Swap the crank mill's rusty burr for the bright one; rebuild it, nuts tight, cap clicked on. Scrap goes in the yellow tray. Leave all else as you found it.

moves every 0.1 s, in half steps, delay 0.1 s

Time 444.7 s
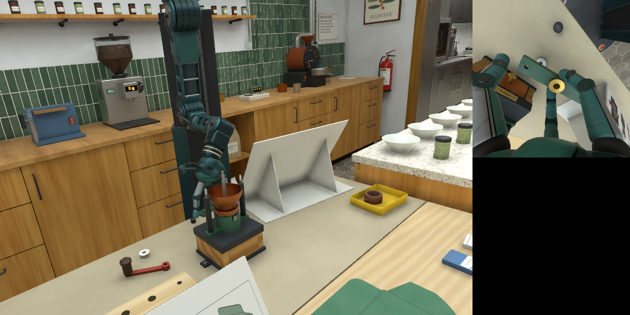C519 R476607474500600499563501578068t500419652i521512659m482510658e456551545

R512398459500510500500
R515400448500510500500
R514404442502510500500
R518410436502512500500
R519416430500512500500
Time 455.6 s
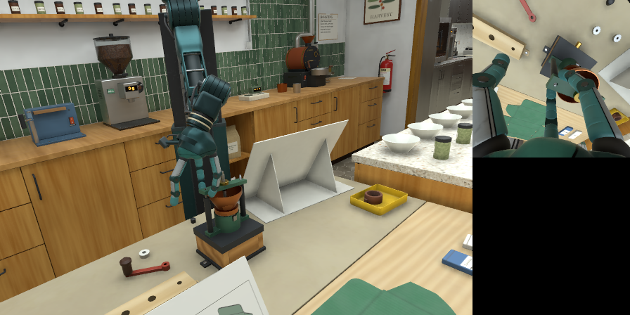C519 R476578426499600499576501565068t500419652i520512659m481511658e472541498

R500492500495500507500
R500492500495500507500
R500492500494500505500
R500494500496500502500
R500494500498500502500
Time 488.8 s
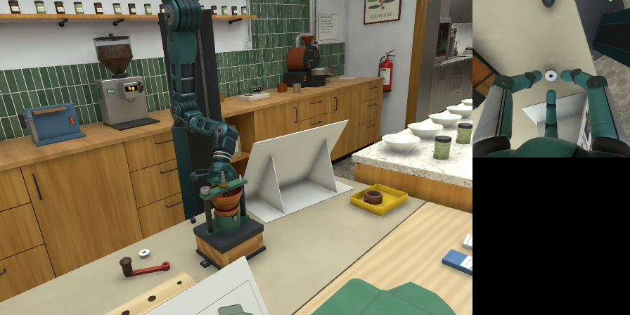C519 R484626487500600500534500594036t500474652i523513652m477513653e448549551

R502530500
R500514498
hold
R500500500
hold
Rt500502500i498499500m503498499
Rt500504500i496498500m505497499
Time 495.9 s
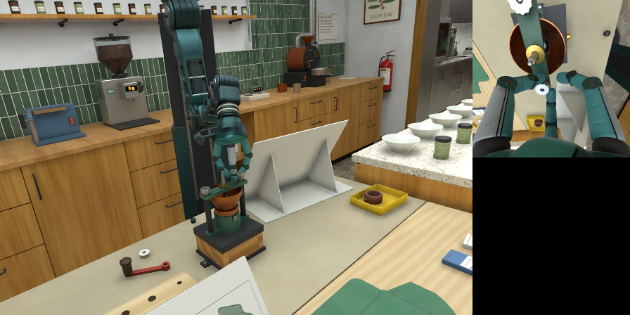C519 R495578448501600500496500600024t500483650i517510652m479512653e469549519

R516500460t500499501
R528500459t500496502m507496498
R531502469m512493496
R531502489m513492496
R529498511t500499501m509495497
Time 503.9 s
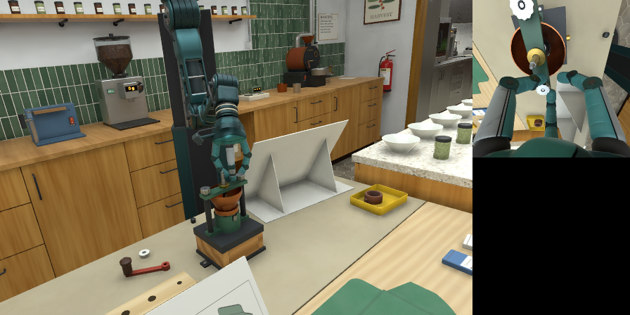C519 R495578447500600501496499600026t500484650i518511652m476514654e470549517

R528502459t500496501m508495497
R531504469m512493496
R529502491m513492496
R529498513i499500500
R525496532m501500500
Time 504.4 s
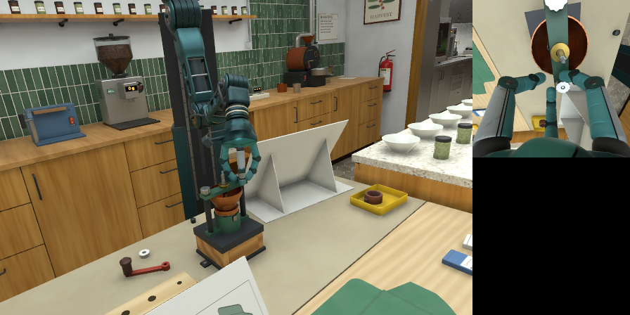C519 R501578441499600500496500600025t500480651i523513654m486508651e473547513

R524500542i493496497m497502501
R516500543i489494496
R502500536i487493495
R480500522i490494496
R463502512i498499499
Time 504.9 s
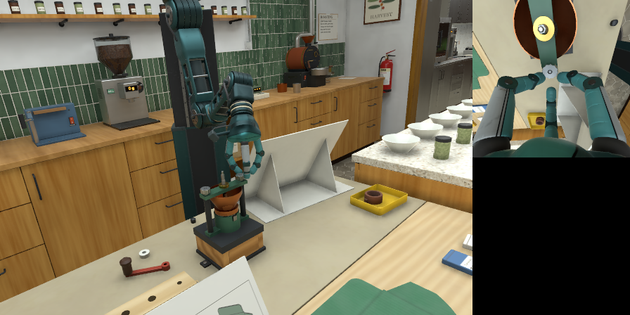C519 R504577450501600499496501600022t500477652i514508650m484509651e471549519

R452502501i502501501
R445504493t500506499i504502502
R454504486t500511497
R474502476t500512496
R499498468t500508497
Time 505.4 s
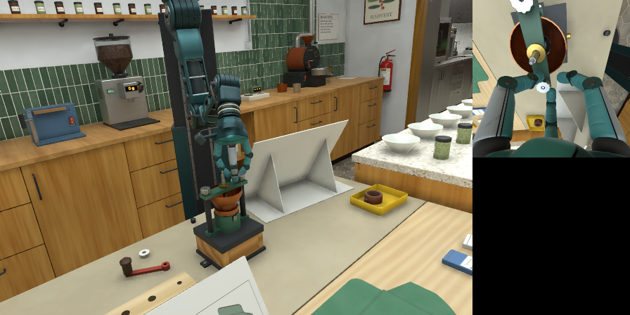C519 R495578447501600500496500600026t500481651i518510652m478513653e469549518

R516500462t500500499
R528502459t500497501m509495497
R535502464m512493496
R533502487t500498501m513492495
R529498509
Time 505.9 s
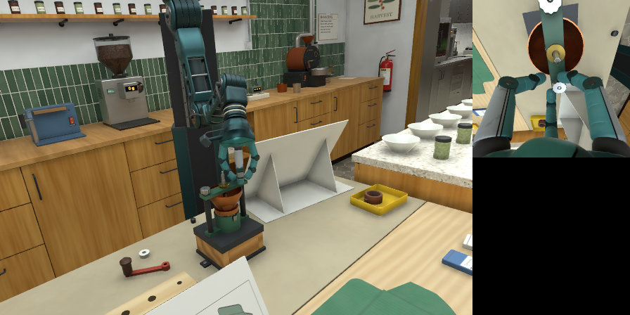C519 R501578441499600500496500600024t500480651i522513653m486508650e473547513

R519498528m501500500
R508500539i494496497m497502501
R499500534i492495497m496502502
R491500515i490494496
R488500499i491495497
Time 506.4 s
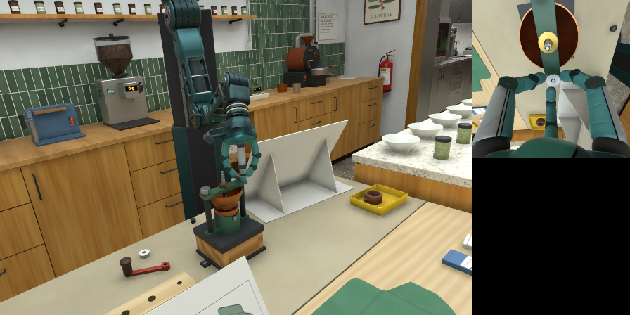C519 R501578447500600500496500600025t500479652i520512652m483510652e472548517

hold
hold
hold
Rt500499501i498499500
R502500500t500508497i489494495m512493494
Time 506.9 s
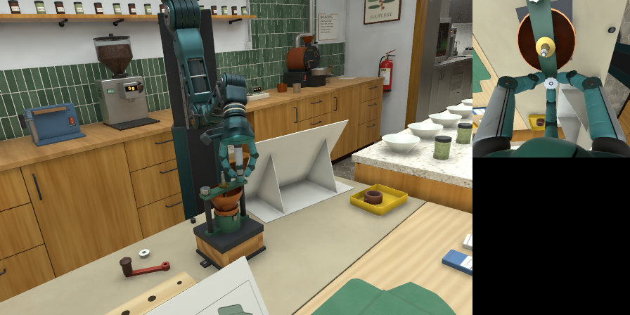C519 R500578446500600500496500600024t500479652i517510652m483510652e471548517

Rt500518491i478487487m523487486
Rt500519490i476486484m523487485
R500500500500502500500t500516492i478488486m520488487
R500498500500508500500t500515493
R500498498500516500500i479488487m520489488
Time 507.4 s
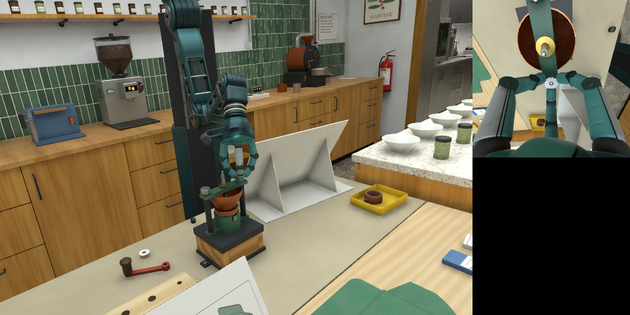C519 R500578446500600500499500600020t500481651i516509651m485509651e471548517

R500498498500526500500
R500498498500534500500t500516492i478487486m521488487
R500498498500538502500t500519490i475485483m524486484
R500498498500540502500t500521488i472484480m527485481
R500498498500536500500t500523487i471483478m528484480
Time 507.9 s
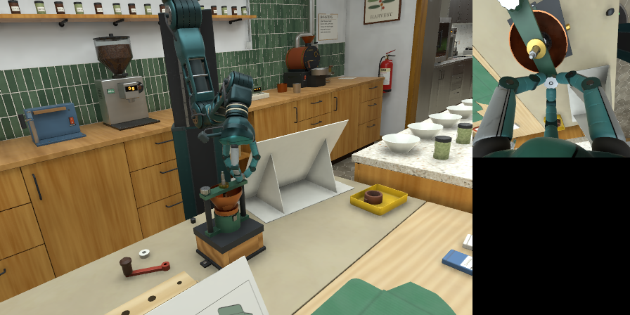C519 R500578446500600501527500596019t500481651i516509651m486508651e474547515

R498498500500532500500
R498498500500524500500
R498498500500514500500
R498498500500506500500
hold
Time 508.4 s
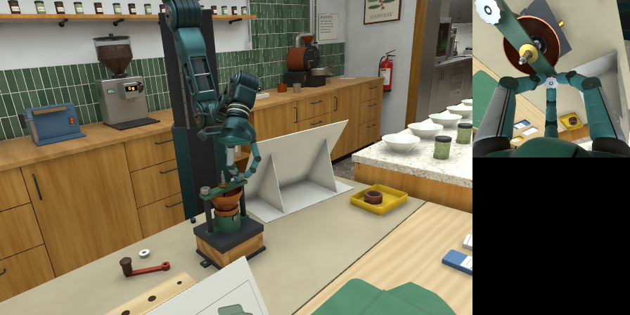C519 R500578446500600500543500590019t500481651i516509651m486508651e475547513

hold
R498498500500512500500
R498498500500522500500
R498498500500526500500
R498498500500524500500
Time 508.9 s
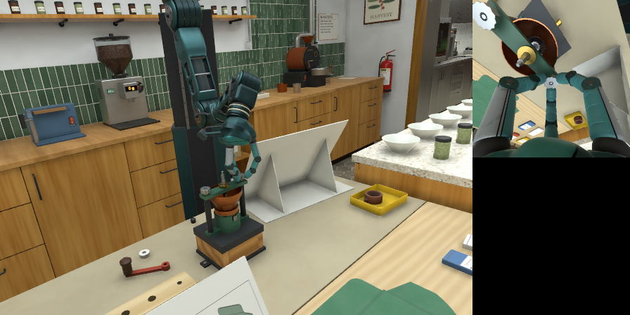C519 R500578446500600500553500585019t500481651i516509651m486508651e476546512

R498498500500520500500
R498498500500514502500
R498498500500508502500
R498498500500504500500
hold
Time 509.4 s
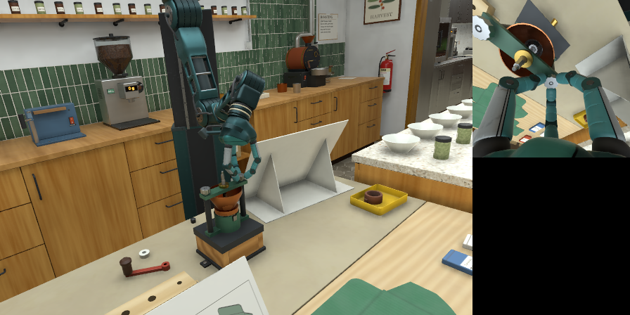C519 R500578446500600500561500579019t500481651i516509651m486508651e477546511

Ri471483478m528485480
Rm528485480
R498498500500510500500i471483478m528485480
R498498500500518500500m528485480
R498498500500524500500i471483478m528485480
R498498500500524500500m528485480
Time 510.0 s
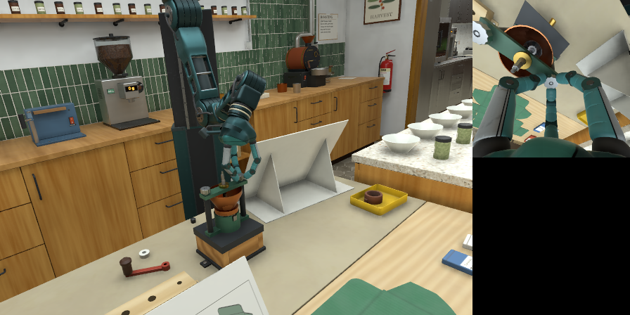C519 R500578446500600500570500572019t500481651i516509651m486508651e478545510

R498498500500524500500i471482478m528486480
R498498500500524500500i471482478m528486480
R498498500500524500500i471482478m528486480
R498498500500522500500i471482478m528486480
R498498500500518500500i471482478m528486480
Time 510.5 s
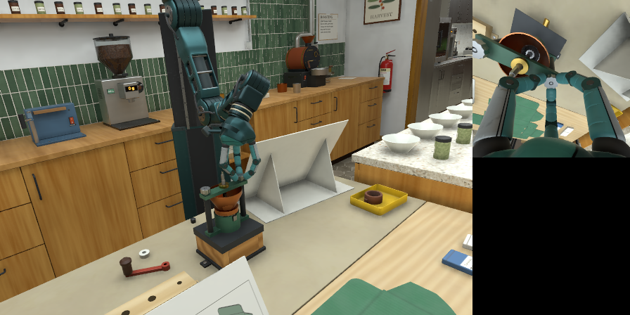C519 R500578446500600500581500559019t500481651i516509651m486508651e480544508

R498500500500498500500i471482478m528486480
Ri471482478m528486480
Rm528486481
R498500500500500500500m528486481
Ri471482478m528486480
R498500500500502500500i471482478m528486480
R498500500500506500500t501522488m528486481
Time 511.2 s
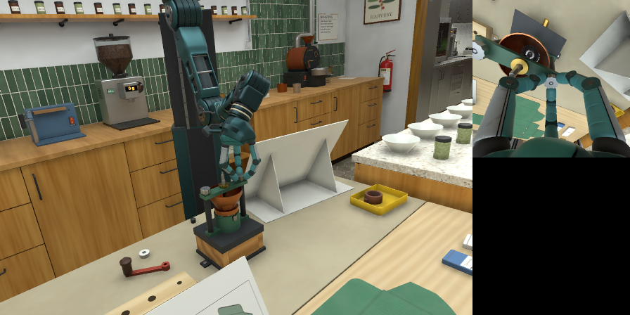C519 R500578446500600500580500560019t500481651i516509651m486508651e480544508

R498498500500512500500i471482479m528486481
R498500500500514500500i471482478m528486480
R498500500500512500500i471482478m528486480
R498498500500508500500i471482478m528486481
Ri471482479m528486481
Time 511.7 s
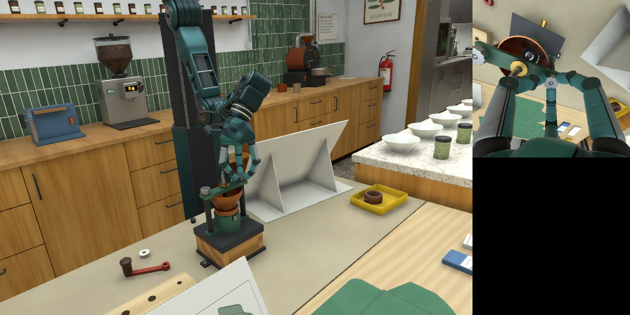C519 R500578446500600500584500554019t500481651i516509651m486508651e480544507

Rt501522487i471482478m528486480
Ri471482478m528487481
R498500500t501517491i477486485m522490487
Rt500506497i492495496m508496496
Rt500499500i500500501m499500500
Rt500499500i501501500
Rt500498500i501501500m499501500
R500500500t500498500i502501500m499501500
R500498500t500494500i505503500m494503500
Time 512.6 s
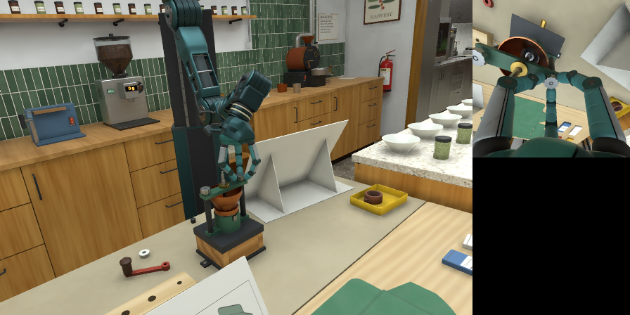C519 R500578446500600500585500553024t500479651i518510652m483510651e480544507

R500492500t500494500i507504500m492505500
R500486500t500495501m493504501
R500480500498498500500t500497501i503502501
R498474502494496499500
R486470505492494499500
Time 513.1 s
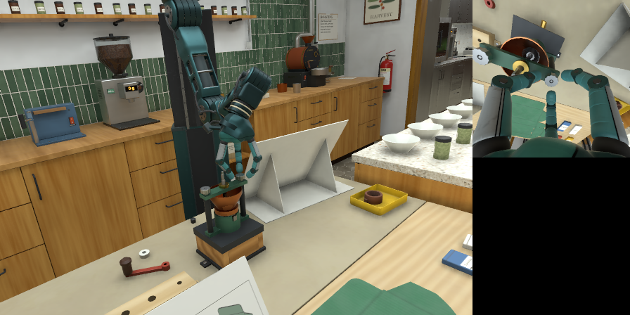C519 R500574446500600498584501554040t500472652i525514652m475514652e481543507

R471474511494494501500
R445488517502496502500
R424506522508500501500
R410524523508498499500t500499500
R403536520504496500500
